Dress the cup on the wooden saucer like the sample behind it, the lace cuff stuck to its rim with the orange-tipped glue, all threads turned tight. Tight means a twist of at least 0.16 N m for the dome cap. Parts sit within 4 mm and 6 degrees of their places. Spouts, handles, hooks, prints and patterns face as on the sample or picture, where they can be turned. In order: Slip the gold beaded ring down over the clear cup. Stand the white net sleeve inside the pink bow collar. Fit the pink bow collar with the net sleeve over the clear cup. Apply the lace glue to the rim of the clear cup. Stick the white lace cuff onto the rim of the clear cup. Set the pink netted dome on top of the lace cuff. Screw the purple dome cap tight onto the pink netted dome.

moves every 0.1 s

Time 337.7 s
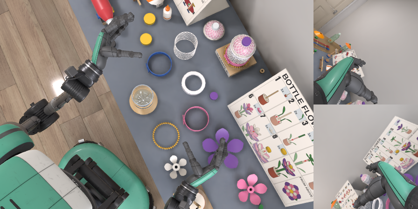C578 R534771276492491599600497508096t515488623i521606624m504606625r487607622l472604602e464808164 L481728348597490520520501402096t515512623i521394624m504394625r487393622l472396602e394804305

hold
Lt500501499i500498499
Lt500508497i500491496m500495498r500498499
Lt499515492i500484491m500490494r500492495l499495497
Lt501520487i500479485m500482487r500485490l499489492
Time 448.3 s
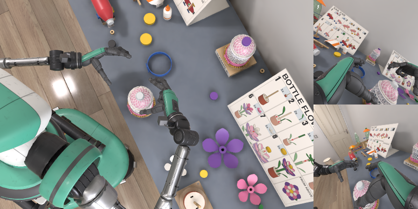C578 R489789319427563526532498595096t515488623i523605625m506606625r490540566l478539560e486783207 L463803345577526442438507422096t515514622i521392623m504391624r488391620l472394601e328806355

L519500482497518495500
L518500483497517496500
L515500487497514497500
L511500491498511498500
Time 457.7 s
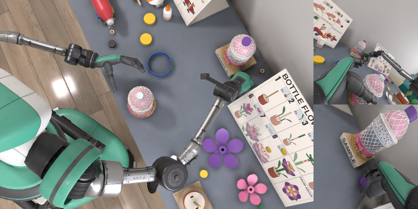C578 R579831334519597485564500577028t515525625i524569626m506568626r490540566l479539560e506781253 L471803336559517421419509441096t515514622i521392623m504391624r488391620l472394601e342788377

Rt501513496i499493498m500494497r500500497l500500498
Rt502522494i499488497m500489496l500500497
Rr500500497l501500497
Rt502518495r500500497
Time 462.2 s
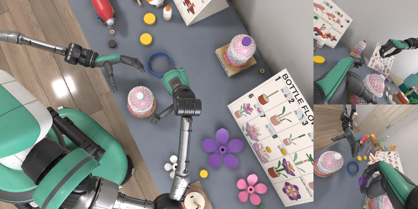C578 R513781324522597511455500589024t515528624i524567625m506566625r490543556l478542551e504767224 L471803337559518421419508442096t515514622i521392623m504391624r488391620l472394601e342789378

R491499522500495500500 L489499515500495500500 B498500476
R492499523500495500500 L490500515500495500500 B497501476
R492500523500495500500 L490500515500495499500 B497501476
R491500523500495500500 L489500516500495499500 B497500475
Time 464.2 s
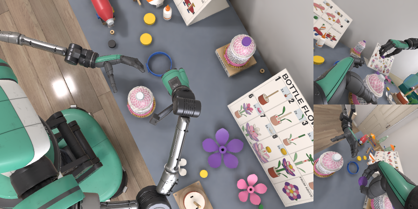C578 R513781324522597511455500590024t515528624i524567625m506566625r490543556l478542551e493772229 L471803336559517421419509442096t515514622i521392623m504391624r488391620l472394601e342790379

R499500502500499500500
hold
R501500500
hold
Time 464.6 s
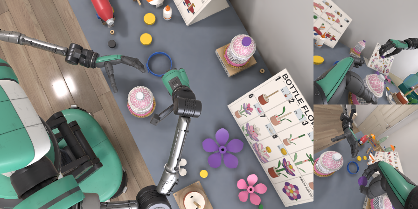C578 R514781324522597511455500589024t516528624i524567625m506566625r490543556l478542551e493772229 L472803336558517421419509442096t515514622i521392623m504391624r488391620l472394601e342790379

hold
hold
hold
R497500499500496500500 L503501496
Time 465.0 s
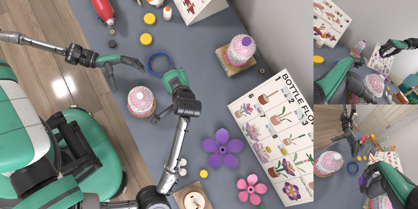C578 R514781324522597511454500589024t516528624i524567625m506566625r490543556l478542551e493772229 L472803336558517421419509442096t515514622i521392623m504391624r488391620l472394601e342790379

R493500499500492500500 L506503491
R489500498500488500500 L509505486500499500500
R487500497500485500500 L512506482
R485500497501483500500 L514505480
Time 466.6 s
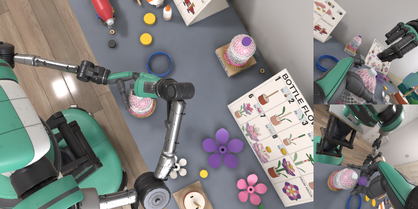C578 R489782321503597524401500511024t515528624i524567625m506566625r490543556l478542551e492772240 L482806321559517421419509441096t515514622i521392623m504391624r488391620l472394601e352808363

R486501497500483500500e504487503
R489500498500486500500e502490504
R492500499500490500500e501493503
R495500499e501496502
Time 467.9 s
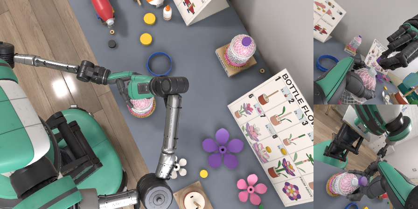C578 R484785320498597524400500493024t515528624i524567625m506566625r490543556l478542551e494766239 L482806321559517421419509441076t515500625i521408625m504409625r488407622l472409608e352808363

R500504500e500501499 Lt500493500i500510500m500505500r500501500l500507501
R500503500 Lt500503500i500504500r500498500
Lt499496500r500501500
Lt500487501i500503500m500504500
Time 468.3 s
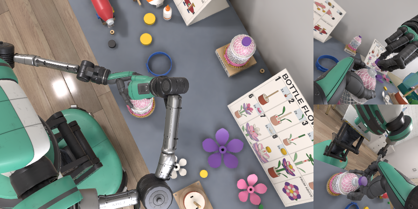C578 R484786321498597524400500493024t515528624i524567625m506566625r490543556l478542551e494767239 L482806321559517421419509442069t516499624i521417626m504413625r487408621l472414609e352808363

Lt500477500i500508500m500506500r500503500l500502501
Lt500476499i500508499m500507499r501504500l500503501
Li500509499m500508499
Lm500509499r501505500l501503500
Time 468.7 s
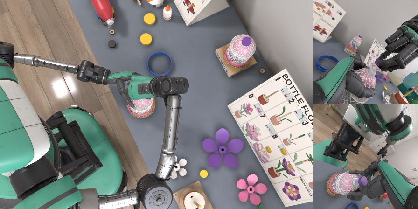C578 R484786321498597524400500493024t515528624i524567625m506566625r490543556l478542551e494767239 L482806321559517421419509442063t516495625i521419625m504414625r487409621l472414609e352808363

hold
R500504499 Lm500508499
R500508499 Lt499479498i499508499l500503501
R500511500t500518495i499489497m500492497
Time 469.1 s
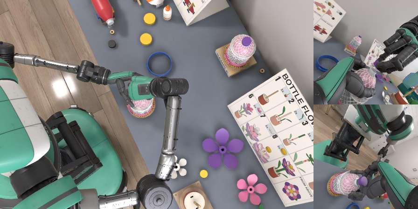C578 R484788320498597524400500493024t515528624i524567625m506566625r490543556l478542551e493767239 L482806321559517421419509442062t517495625i521419625m504415625r488409621l472414609e352808363

R499512500
R499511500
R500509500
R500507500t503519495
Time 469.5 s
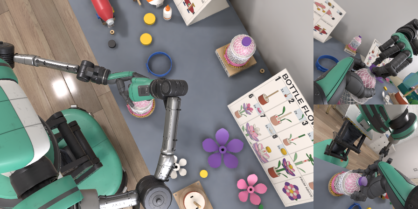C578 R484792320498597524400500493024t514528624i524567625m506566625r490543556l478542551e493770238 L482806321559517421419509442062t517495625i521420625m504415625r488409621l472414609e352808363

R500505500500501500500
R499502499500507500500
R499501499500515500500
R499501500500520500500
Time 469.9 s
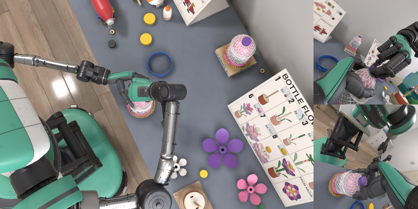C578 R484794320502597524400500507024t514527624i524566625m506566625r490543556l478542551e493771235 L482806321559517421419509442062t515495624i521420625m504415625r488409621l472414609e352808363

R499501500500520500500
R500501500500520500500
R500501500500520500500e500500481
R499501500500521501500
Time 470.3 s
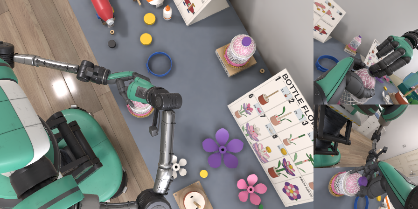C578 R484794320509597523406500535024t514527624i524566625m506566625r490543556l478542551e493772228 L482806321559517421419509442062t515495624i521420625m504415625r488409621l472414609e352808363

R499501500500521501500
R499501500500520500500t504519494
R499500500499520500500 Lm500507499r500505500l501502500
R499500500499520500500
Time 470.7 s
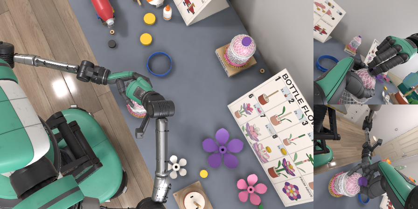C578 R484794320515597519420500560024t515527624i524567625m506566625r490543556l478542551e492772221 L482806321559517421419509442062t515495624i521420625m504415625r487409621l473414609e352808363

R499501500500520500500
R499501500500520500500
R499500500500520500500
R499500500500520500500
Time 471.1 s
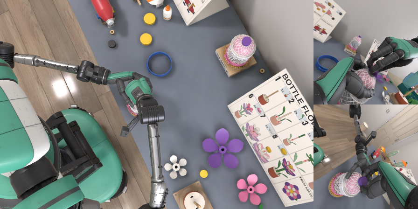C578 R484794320520597514441500580024t515527624i524567625m506566625r490543556l478542551e492771217 L482806321559517421419509442062t515495624i521420625m504415625r487409621l473414609e352808363

R499501500500520500500 Lt502478499l500503501
R499501501500520500500
R499500501500520500500
R499500500500520500500e501496499 Lm500506499l500501500
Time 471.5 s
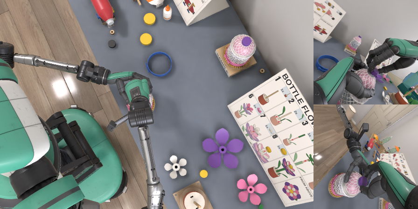C578 R484794320523597509466500594024t515527624i524566625m506566625r490543556l478542551e491771215 L482806321559517421419509442062t515495624i521420625m504415625r487410621l472414609e352808363

R499501500499520500500
R499500501499520500500
R499501501499519500500t505519494
R499501501500519500500
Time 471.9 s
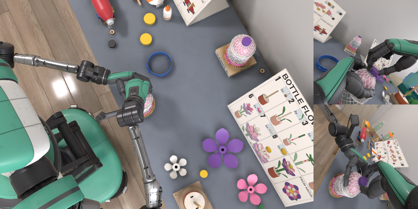C578 R484794320524597502494500600024t515527624i524567625m506566625r490543556l478542551e492770217 L482806321559517421419509442062t515495624i521420625m504415625r487410621l472414609e352808363

R499501501500520500500
R499501501499520500500
R499501501499520500500
R499500501499520500500
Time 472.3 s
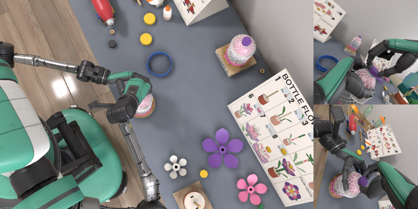C578 R484794320524597495523499597024t516527624i524567625m506566625r490543556l478542551e492771221 L482806321559517421419509442062t515495624i521420625m504415625r487410621l472414609e352808363

R499500501499520500500
R499501501499520500500 Lt503478499i500506500r499504501l500502500
R499501501499520500500
R499501501499519500500
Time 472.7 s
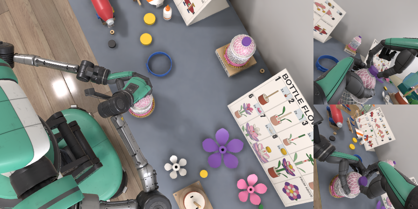C578 R483793321521597489550499587023t516528624i524567625m506566625r490543556l478542551e492773229 L482806321559517421419509442062t516495624i521420625m504415625r486410622l472414609e352808363

R499501501499519500500 Lr500503500l500503501
R499501501499520500500
R499501501499520500500e499497522
R499501501498520500500e501489521 Li500507499l500501500
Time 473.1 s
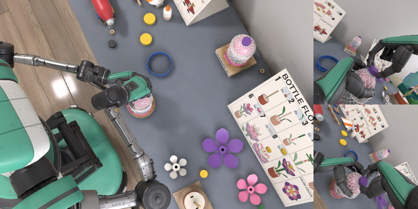C578 R483793321517597484572499569023t516528624i524567625m506566625r490543556l478542551e492773237 L482806321559517421419509442063t516495624i521420625m504415625r486410622l472415609e352808363

R499501501498520500500e503481520
R499501501499520500500e503478519
R499502501499520500500e503477518
R499502501498520500500e502473518 Lt501478499r501503500l501502500
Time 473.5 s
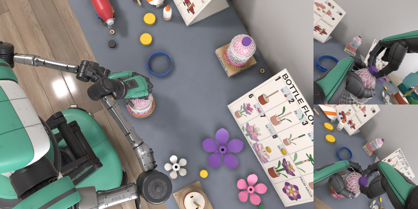C578 R483793321512597479589499546023t516528624i524567625m506566625r490543556l478542551e493764244 L482806321559517421419509442062t516495624i521420625m504415625r487410622l472415609e352808363

R500501501498520500500e501467518
R500501501499520501500e500464516
R500501500499520501500e498465516
R500501501499520501500e496469516
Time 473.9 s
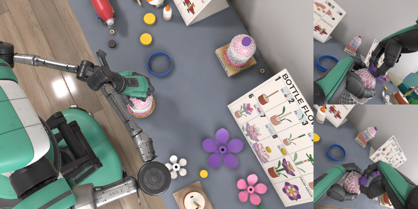C578 R483793321505597477598499519023t516528624i524567625m506566625r490543556l478542551e494751251 L482806322559517421419509442062t516495624i521420625m504415625r487410622l472415609e352808363

R500501501499520500500e494473516 Lt500478499l500503501
R500501501499520500500e493476516
R500501501499520501500e492478515
R500501501499520501500t502519495i498489497e492481514 Ll501502500
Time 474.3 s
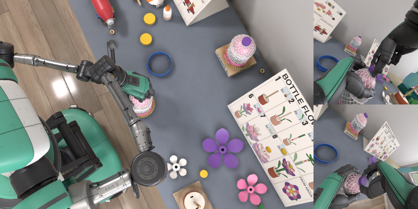C578 R483793321499597476600499494023t516528624i524567625m506566625r490543556l478542551e491740257 L482806322559517421419509441062t516495624i521420625m504415625r487410622l472415609e352808363

R500500501499518501500e492484513
R499500501499512501500
R499500501
hold
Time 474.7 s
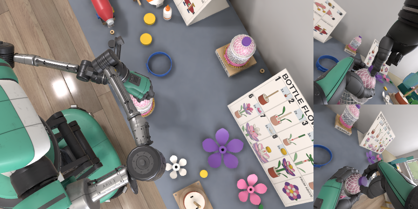C578 R483793321495597477597499476023t515528624i524567625m506566625r490543556l478542551e489736260 L482806322559517421419509441062t516495624i521420625m504415625r487410622l472415609e352808363

hold
Rt501510498i499494499m500496499
Rt500500499i500499500m500499500
Rt500499500i500501500m500501500
Rt500499500i500502500m500502500
Rt500499500i500502500m500502500
Rt500498500i500502500m500502500
Rt500493500i500507500m500507500r500498504l500498503
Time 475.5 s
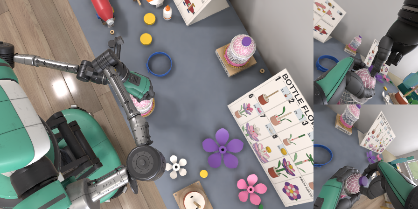C578 R483793321494597476597500476030t515525624i524571625m506569625r490543556l478542551e489736260 L482806322559517421419509441062t516495624i521420625m504415625r487410622l472415609e352809363

R500500500i499508500m500508500r500499504l500499503
Ri499504500r500498507l501497504
Ri500499500m500501500l501499505
R500500499504500499500i500498500r500500503l500500503e501496496
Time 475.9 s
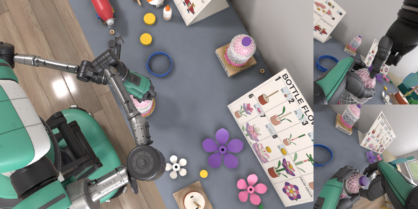C578 R483793322494597476597500476043t515519624i523577626m506577625r490541562l478539555e489737260 L482806321559517421419509441062t516495625i521420625m504415625r487410622l472415609e352809363

R499499498510500498500r500500502l500500503e503488488
R499499496515500497500r500500502e504483482
R500500496516500496500e504481479
R501500496513489498500r500500501l501500501e506485473
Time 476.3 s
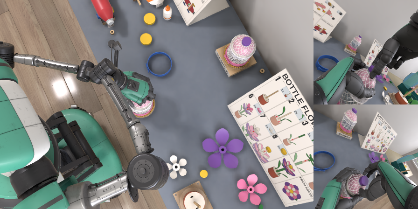C578 R483794321499600494597500477042t515519624i524575626m506576625r490541565l478539559e490731254 L482806321559517421419509441062t516495625i521420625m504415625r487410622l472415609e352808363

R501500498507469500500e509491464
R500501498502453501500
R500500498501447501500
R501499498501447500500
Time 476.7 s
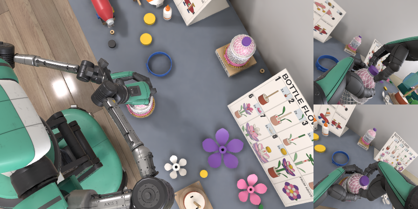C578 R483794321500600500597500524042t515519624i524575626m506576625r490541566l479539559e494729237 L482806321559517421419509442062t516495625i521420625m504415625r487410622l473415609e352809363

R501500498501447500500
R501500499501447500500e500510453
R501500500501448501500 Lt499479499l500503501
R502499500502450501500
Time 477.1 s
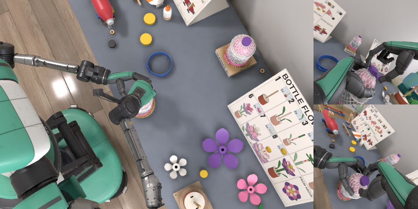C578 R483794320500600499546501589042t515519624i524575626m506576625r490541566l479539559e494733218 L482806321559517421419509441062t516495625i521420625m504415625r487410622l472415609e352808363

R502499500502454501500
R503499501502456500500 Lt498478499l501502500
R502500501501457501500
R501500501501456501500e505524512
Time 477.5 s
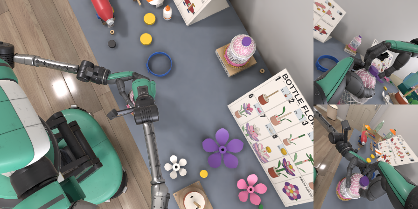C578 R484794320501600500490500600042t515519624i524575626m506576625r490541566l479539559e495739214 L482806321559517421419509441062t516495625i521420625m504415625r487409622l473415609e352808363

R501500501501454500500
R501500501501450500500
R500499501501447500500e503512539
R499500501501446500500
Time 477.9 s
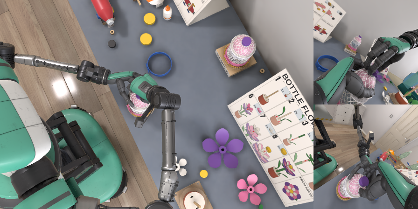C578 R484794320500600500430500571042t515519624i524575626m506576625r490541566l479539559e497747226 L482806321559517421419509441062t515495625i521420625m504415625r487409622l473414609e352809363

R500500501501447500500
R500501501500447500500e494500552
R500500501500458500500e493493542
R500499501500478499500 L500500500
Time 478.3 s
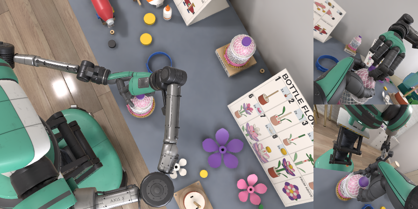C578 R484794321499600501400499498042t515519624i524575626m506576625r490541566l479539559e495748244 L482806321559517421419509441062t515495625i521420625m504415625r487409622l473414609e352808363

hold
hold
hold
hold
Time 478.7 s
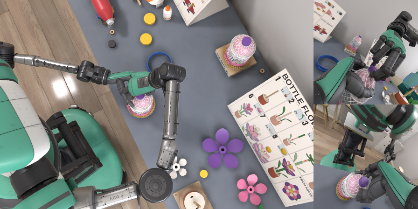C578 R484794321500600500400500493042t515519624i524575626m506576625r490541566l479539559e495748246 L482806321559517421419509441062t515495625i521420625m504415625r487409622l473414609e352808363

Rt500506500i500494500m500495500
Rt500511500i500488500m500489500 Lt500479499
Rt500511500i500489500m500488500
Rt501506499i500497499m500497499
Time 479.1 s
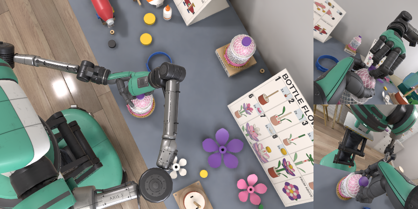C578 R484794321500600500400500493026t515526625i524567626m506567626r490541566l479539559e495747246 L482806321559517421419509442062t515495625i521420625m504415625r487409622l473414609e352808363

Rt501514496i499494498m500497498r500500498l500500498
Rt502523492i498490496m500492496r500500497
Rt502523492i498488496m500490496r500500497l501500497
Rt503524492i498486496m500488496r500500497
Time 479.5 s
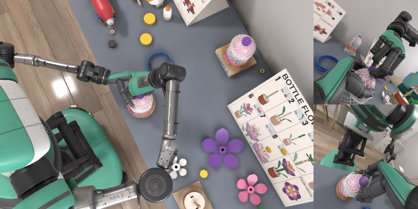C578 R484794321500600500400500493024t514528624i524567625m506567625r490541563l479539557e495747246 L482806321559517421419509442062t516495625i521420625m505415625r487409622l473414609e352808363

R500499499500511500500r500500497l501501498
R500500499499531500500r500500497l500500498e505499469
R500500498499547500500l500500498
R500500498500553500500r500501497l500500498e504495449
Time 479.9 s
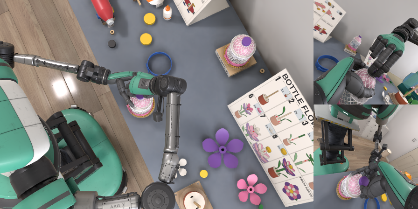C578 R484794320501600499408501539023t514528624i524567625m506566625r490540559l479540554e496747236 L482806321559517421419509442062t516495625i521420625m505415625r487409622l473414609e352808363

R500500498500554500500
R500500499500554500500r500501498l500501498e498487455
R500500499500552500500
R499500499500548500500r500501498
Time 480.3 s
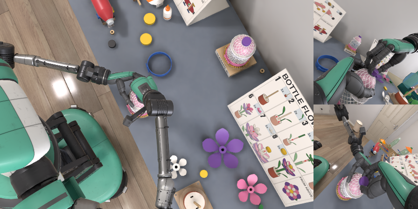C578 R484795320500600500460501591023t515528624i524567625m506567625r490541557l478541552e496743218 L482806321559517421419509442062t516495625i521420625m505415625r487409622l473414609e352809363

R499499499500545500500
R499500499500544500500t504524492r500501499l500501499
R499500499500543500500
R499500499499544500500
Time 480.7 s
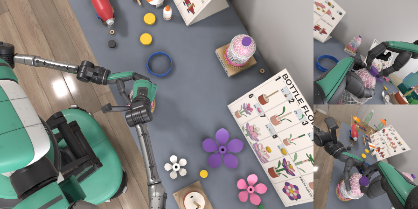C578 R484794320500600500521500598023t515528624i524567625m506567625r490542556l478542551e494736213 L482806321559517421419509442062t516495625i521420625m505415625r487409622l473414609e352809363

R498500500499547500500 Li499506500m500506500l499503501
R498500501499550499500
R499500501499552499500e501489543
R499500501499553499500 Ll500501500
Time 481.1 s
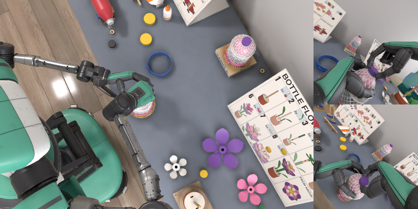C578 R484794320499600501580500560023t515528624i524567625m506567625r490543556l478542551e495733224 L482806321559517421419509442063t515495625i521420626m505415626r487409622l472415609e352808363

R499499501498554499500
R499499501498554499500e493495555
R498499502498554499500e489494553
R498499501498544499500e487490542
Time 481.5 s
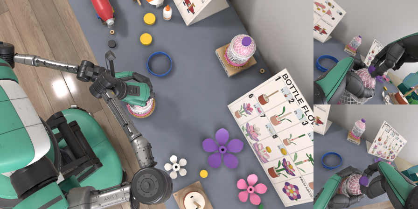C578 R483794321500600501599501489023t516528624i524567625m506567625r490543556l478542551e493730246 L482806321559517421419509442063t516495625i521420626m505415626r487409622l472414609e352809363

R499499501499524499500
R499499500
hold
hold
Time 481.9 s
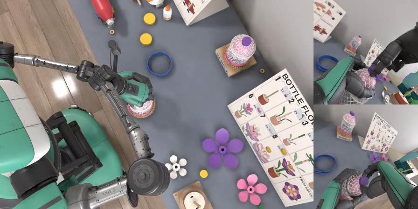C578 R483794321500600500597500476023t516528624i524567625m506567625r490543556l478542551e491729251 L482806321559517421419509442063t516495625i521420626m505415626r487409622l472414609e352808363

Li500507499l501502500
Rt501513496i499492498m500493498
Rt500501500i500499500m500499500
Rt500499500i500501500m500501500 Ll500503501
Rt500499500i500501500m500501500
Rt500498500i500502500m500502500
Rt500498500i500502500m500502500
